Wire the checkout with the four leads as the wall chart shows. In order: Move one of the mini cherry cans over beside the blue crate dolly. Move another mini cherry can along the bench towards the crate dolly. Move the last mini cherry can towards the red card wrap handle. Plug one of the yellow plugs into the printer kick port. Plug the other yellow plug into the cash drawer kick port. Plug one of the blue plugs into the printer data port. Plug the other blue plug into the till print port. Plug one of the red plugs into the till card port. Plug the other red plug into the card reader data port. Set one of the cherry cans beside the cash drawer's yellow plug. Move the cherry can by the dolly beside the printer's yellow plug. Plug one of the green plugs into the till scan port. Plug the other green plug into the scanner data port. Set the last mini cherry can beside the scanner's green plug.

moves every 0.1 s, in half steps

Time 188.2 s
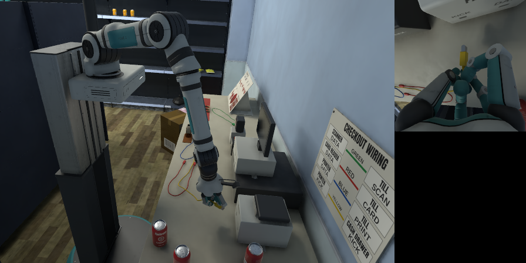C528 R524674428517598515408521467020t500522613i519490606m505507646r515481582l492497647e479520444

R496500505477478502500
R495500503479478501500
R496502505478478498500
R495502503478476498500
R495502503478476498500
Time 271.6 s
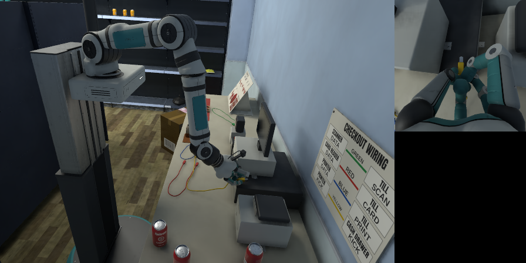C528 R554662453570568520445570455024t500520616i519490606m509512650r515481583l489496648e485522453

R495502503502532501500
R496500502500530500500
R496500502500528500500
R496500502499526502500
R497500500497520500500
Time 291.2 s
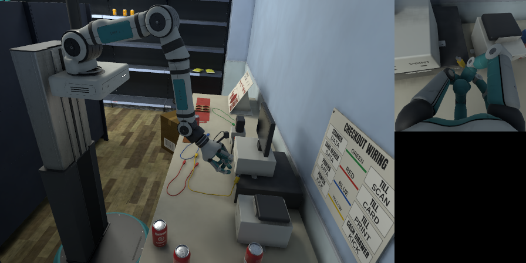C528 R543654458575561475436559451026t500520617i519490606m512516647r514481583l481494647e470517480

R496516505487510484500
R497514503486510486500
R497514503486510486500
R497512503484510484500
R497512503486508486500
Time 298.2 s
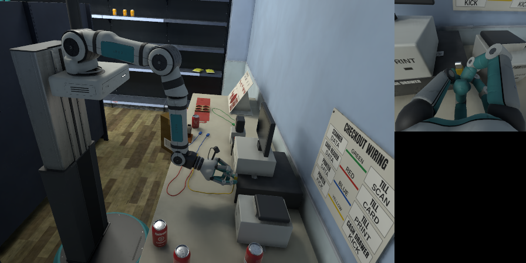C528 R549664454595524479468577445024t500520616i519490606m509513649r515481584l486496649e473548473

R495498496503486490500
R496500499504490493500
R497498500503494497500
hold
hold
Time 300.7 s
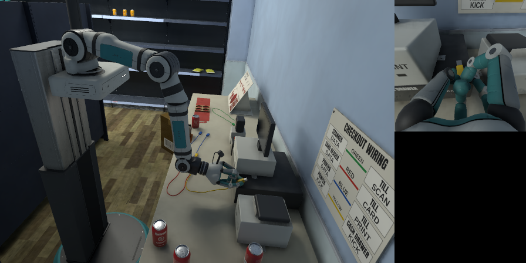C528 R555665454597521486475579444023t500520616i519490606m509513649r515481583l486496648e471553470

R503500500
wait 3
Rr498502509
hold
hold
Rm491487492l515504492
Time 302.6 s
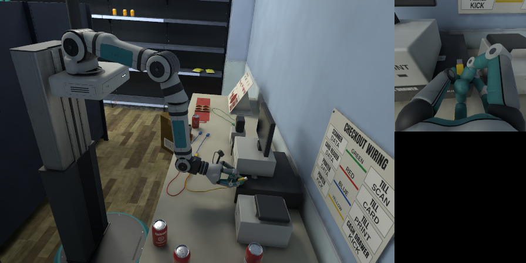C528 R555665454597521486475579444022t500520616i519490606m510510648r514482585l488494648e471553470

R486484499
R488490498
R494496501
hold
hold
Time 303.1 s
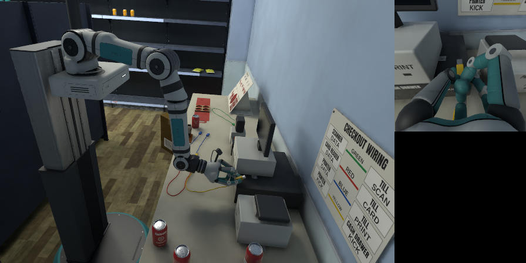C528 R553663454597521486475579444022t500520616i519490606m510510648r514482585l488494648e471551470

R479502488503500505500
R456504474507500511500
R441506464510500513500
R435512459512498517500
R439518452510500519500
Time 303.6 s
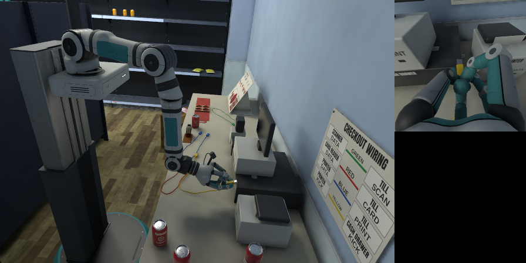C528 R542665447594531488467580449022t500520617i519490606m509510648r515482584l488494648e468545461

R446524445510500519500
R463532441509500520500
R478540438505500522500
R488542439502500523500
R495540444502500520500
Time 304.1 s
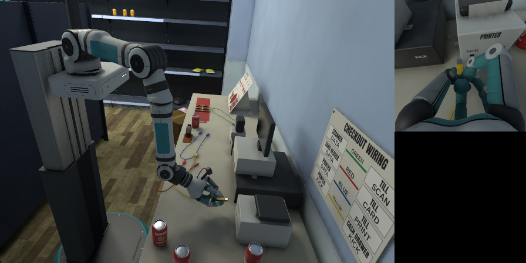C528 R533676431586550490452575454022t500520616i519490606m509510648r514482585l488494648e461545449

R504532457502500517500
R514526473500500513500
R522520482498502509500
R520516491501502506500
R513506497500500503500
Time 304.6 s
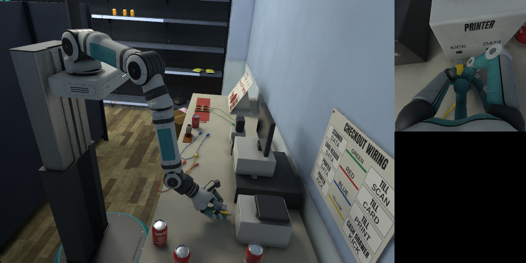C528 R537684424581558490444570455022t500520617i519490606m509510648r515482585l488494648e460550448

hold
hold
hold
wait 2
R503498500498500499500
R508496499494498498500
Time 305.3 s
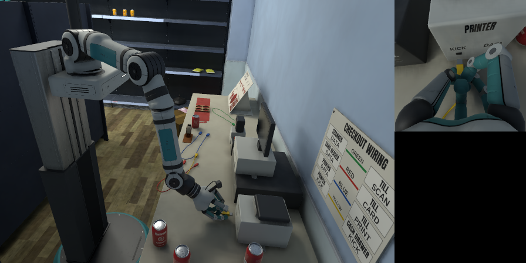C528 R538684423580559490444569455021t500520616i519490606m509510648r514482585l488494648e460551448

R510496500494498498500
R510496500494498498500
hold
hold
hold
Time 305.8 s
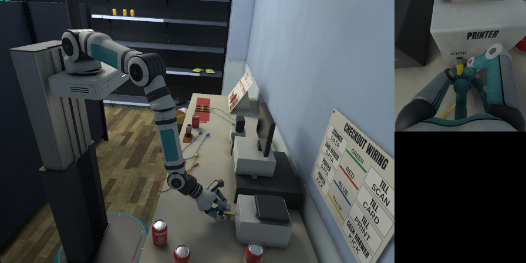C528 R540683423582557489446568451022t500520617i519490606m509510648r515482585l488494648e461552449

hold
hold
R500498500
R503498500
R504496501
R504496501
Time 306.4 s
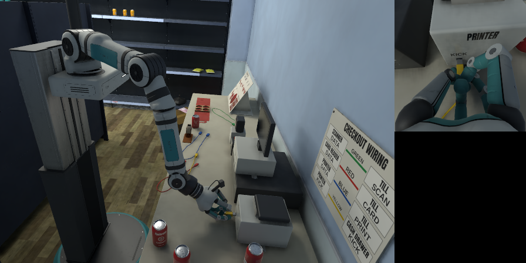C528 R541683423581557489446568451021t500520616i519490606m509510648r514482585l488494648e461552449

R507496501
R506498499
hold
R503496500
hold
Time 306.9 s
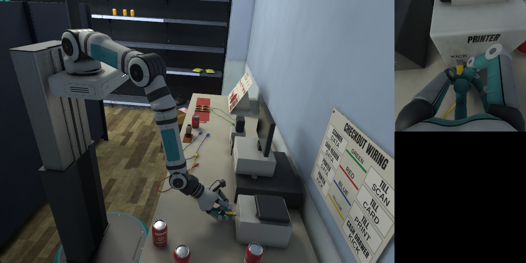C528 R542683423581557489446568451022t500520617i519490606m509510648r514482585l488495648e461552450

hold
R504496498499500494500
R507494498499500492500
R508494499499500489500
R510492498499500489500
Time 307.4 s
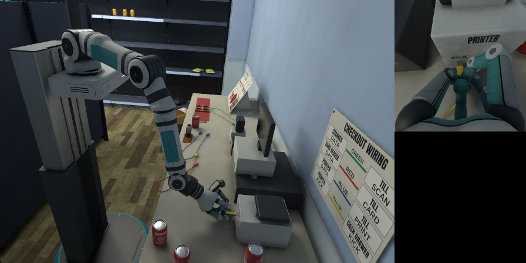C528 R542683423584553489449570451022t500520617i519490606m508512648r515482584l487496648e461554450

R511492499499500492500
R513492497498500493500
hold
hold
R510494498500500497500
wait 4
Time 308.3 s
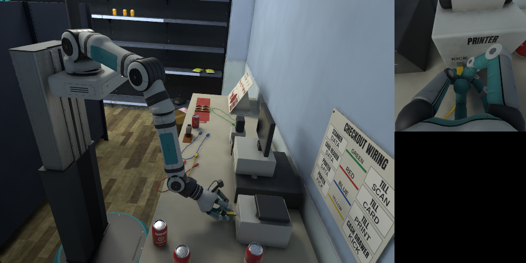C528 R543683423586550489451572451022t500520617i519490606m507512648r515482584l486497648e461556450

R510492498
R510490498r498501509
hold
hold
hold
Rm491484490l518503489
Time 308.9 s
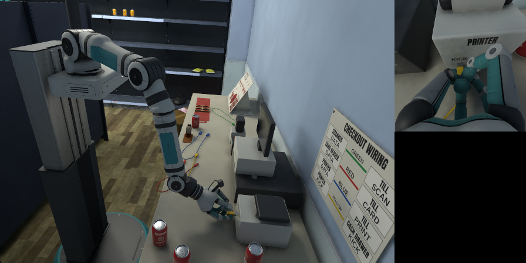C528 R543682423586550489451572451022t500520617i519490606m507513648r515482585l486498648e461555450

hold
Rl517504490
Rm489487490l515505491
hold
hold
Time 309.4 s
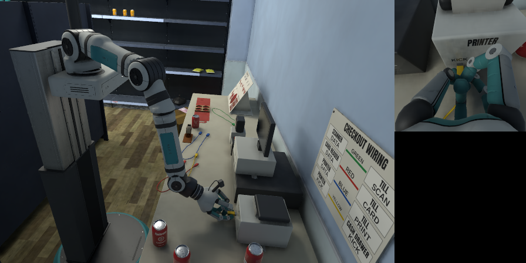C528 R543682423586550488451572451022t500519617i519490606m508511647r515481585l488496647e461555450

hold
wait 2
R506492499
R507488498
R508488499498500496500
R507492498499500494500
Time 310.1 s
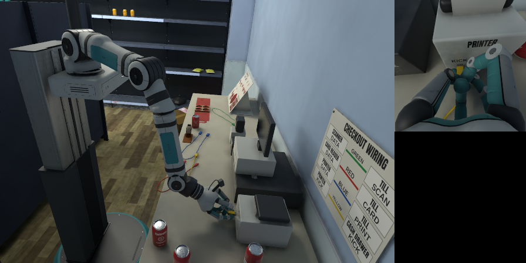C528 R543682423586549488452572451022t500520617i519490606m508512647r515482586l487497647e461555450

R506496499
R506498499
R507498498498500496500
R507496498498500493500
R507492498
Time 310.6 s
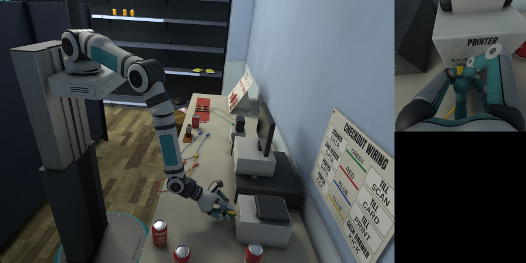C528 R543683423587547488454574451022t500519617i519490606m508511647r515482585l487496647e460557450

R508490499
hold
hold
hold
R508492499499500494500
R510492498498500490500
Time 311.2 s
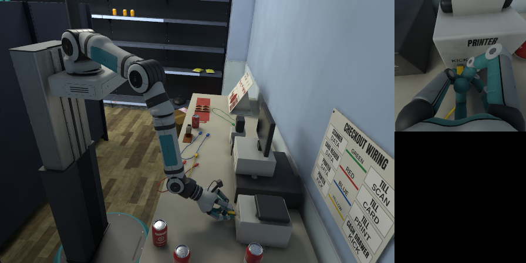C528 R544682423588546488455574451022t500520617i519490606m508511647r515482586l487497647e460557450

R513492497497498487500
R515492497499498489500
R515492497499500489500
R517492498
R518492497499500494500
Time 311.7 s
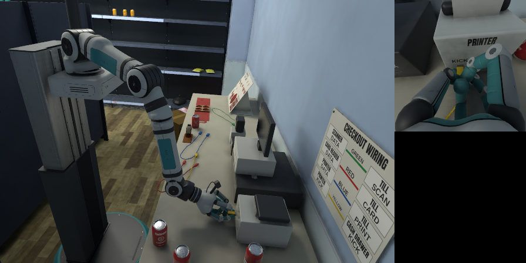C528 R544682423591540488460577450022t500519617i519490606m508511647r515481585l487497647e459561450

R518490497
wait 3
R513492497
R507494498
R504496498
R503496500
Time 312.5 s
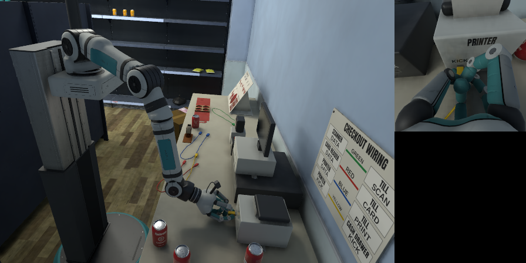C528 R544682423591539488460577450022t500520617i519490606m508511647r515482585l487496647e459562450

R503496500
R503496500
hold
hold
Rt500500501m505507500l492497500
hold
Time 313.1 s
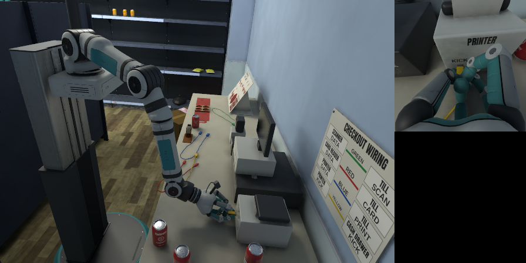C528 R544682423591539488460577450022t500519618i519490606m510512646r514482586l485495647e459562450

Rm505507500l492497500
Rm505507499l492497500
Rm505507499l492498499
Rt500501498m506508500l490497500
Rm508510502l488496501
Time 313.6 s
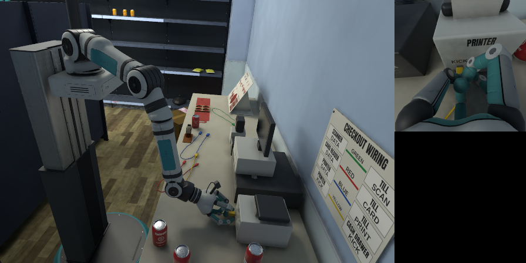C528 R544682423591539488461577450031t500518619i519490606m518523646r514482586l473491646e459562450

Rm506509502l490497502
Rm504506501
hold
Rm501501500
hold
R497496500
R487494503
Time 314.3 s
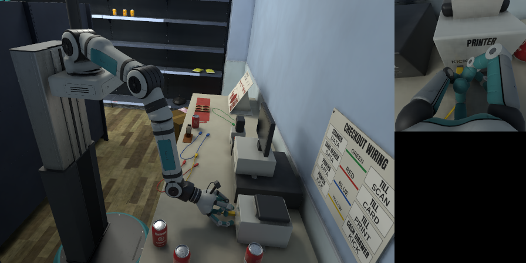C528 R544682423591539488461577450037t500518619i519490606m523530647r514481586l465488648e459562450

R476490504500500503500
R480494502499498507500l499500499
R492498501500496510500
R496502502500496510500m500501499
R497500500500498510500
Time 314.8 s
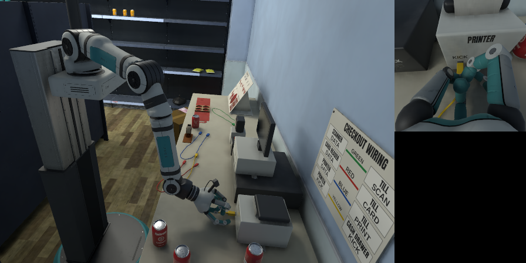C528 R541682423589544490458575449037t500518620i519490606m523530647r514481586l464488647e459557448

R496500502500498510500l499500500
R497500503500498510500
R499502502498498512500
R497502500498496512500
R496502502498496512500
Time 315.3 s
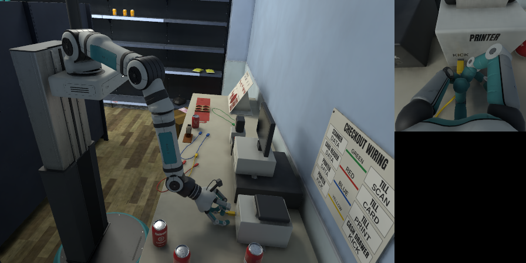C528 R541683424584553491451569447037t500517620i519490606m523531646r514481586l463488647e460554448

R496500502500498510500
R497500503500498510500
R499500502500498510500
hold
hold
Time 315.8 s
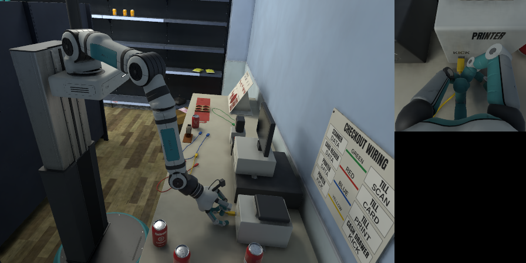C528 R540684424580560492446565446037t500518620i519490606m523531646r514481586l463488647e461551449

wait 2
Rt500502497
R499498502
hold
R497498503
hold
R499496502
hold
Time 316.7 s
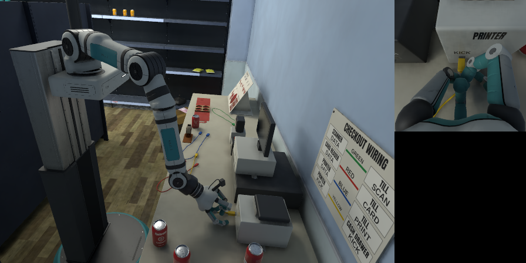C528 R540684424580560493446565446037t500517620i519490606m523531646r514482587l463488647e461551449

Rm495494502l507502502
Rm495493501l509503500
Rm490486494l516505494
Rm490486494l516505494
Rm490487493l516505493
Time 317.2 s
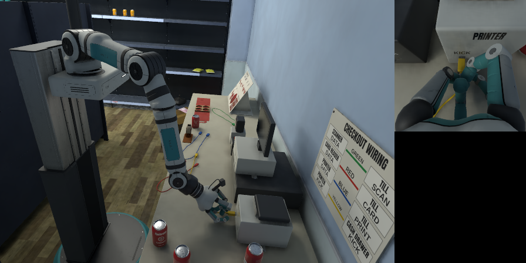C528 R540684424580560493446565446025t500517620i519490606m512517643r514481586l480494643e461551449

Rm491488491l515505491
Rm491488491l514504491
Rm492488490l514504490
Rm492489490l513504489
Rm492489490
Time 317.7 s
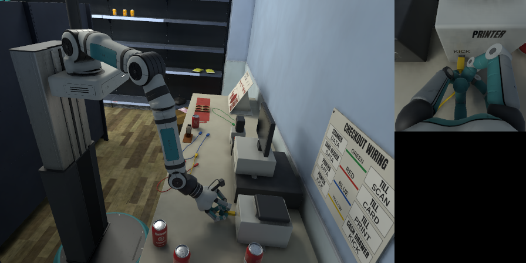C528 R540684424580560492446565446018t500517621i519490606m507509637r514481586l492496635e461551449

Rl510505491
hold
Rl508506493
hold
hold
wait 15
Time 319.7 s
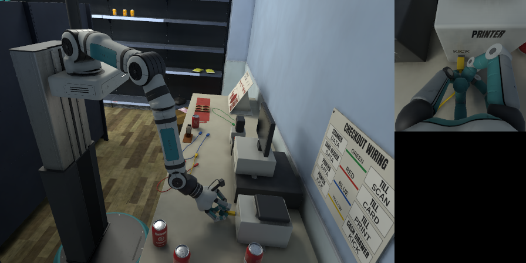C528 R539684424580560492446565446018t500517620i519490606m507508636r514482587l493496635e461551449

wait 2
R507496501
R511494499
R514494499
R517492498
R520492498
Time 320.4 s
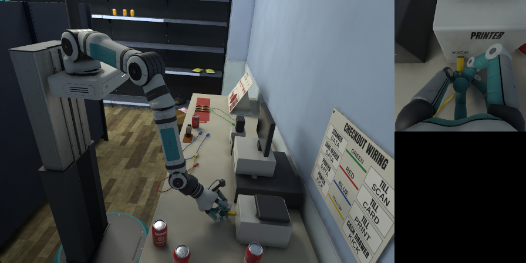C528 R540684423579560492446565446018t500517620i519490606m507509636r514482587l492498635e461551449

R521492499l508502495
hold
Rl507500496
Rm494491493
hold
R514494501
R518492500
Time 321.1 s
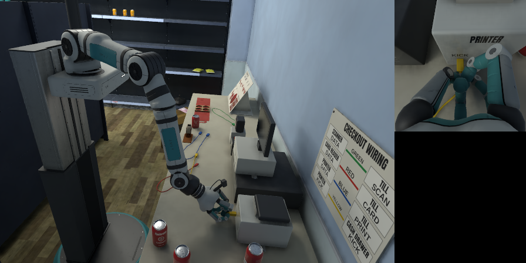C528 R541683423579561492445564446019t500517620i519490606m507510636r514482587l491499634e461551449

R523490501
R523490501
hold
R516494500
R509496502
R503498503
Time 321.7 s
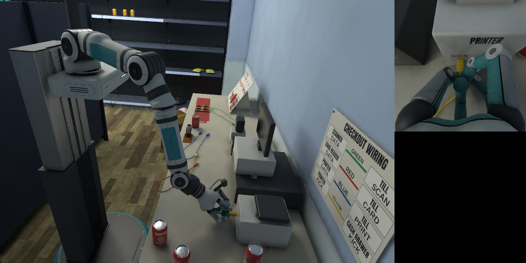C528 R542683423579561492445564446019t500517620i519490606m506511636r514482587l491500634e461551449

R499500504
hold
R500498503l507502496
hold
Rl507503495
Rm504505500l490497505
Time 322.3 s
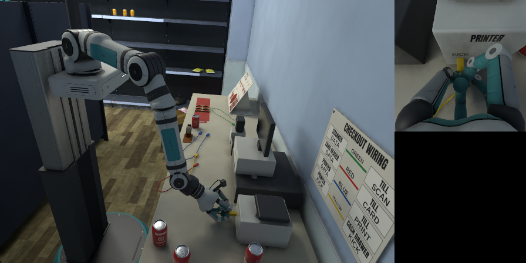C528 R541684423580560492446565446019t500517620i519490606m508509637r514482587l492498634e461551449

Rm505507499l492497500
hold
Rm506510503l491496502
R499498502m509514507l484494508
Rm509513507l484495508
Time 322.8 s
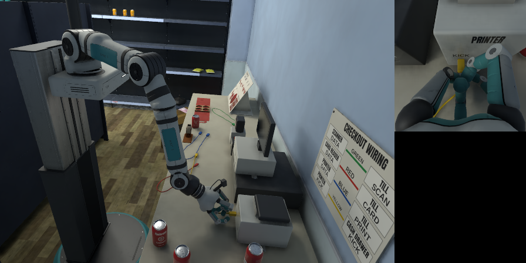C528 R542684423580560493446565446028t500517620i519490606m515520639r514482587l480493638e461551449

Rm506509505l485495506
Rm503505504l490497505
Rm502503504
Rm501502503
hold
hold
